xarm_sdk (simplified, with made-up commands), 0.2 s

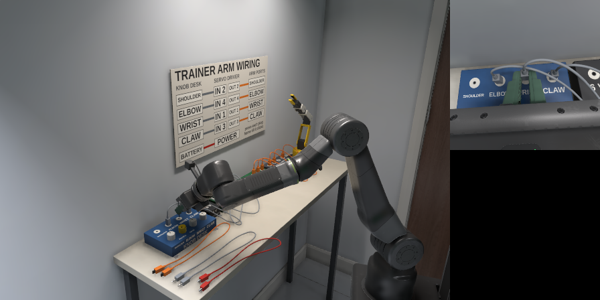R 723 171 896, 67 -22 -71, -31 -95 0, 11. Base. Camera 247 1079 1463, 32 -89 -34, -94 -33 -1
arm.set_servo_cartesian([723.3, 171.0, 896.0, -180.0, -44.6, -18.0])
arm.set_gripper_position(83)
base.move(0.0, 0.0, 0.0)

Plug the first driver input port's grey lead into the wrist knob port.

arm.set_servo_cartesian([725.6, 171.1, 892.8, -180.2, -45.3, -17.9])
arm.set_gripper_position(0)
base.move(0.0, -0.1, 0.0)
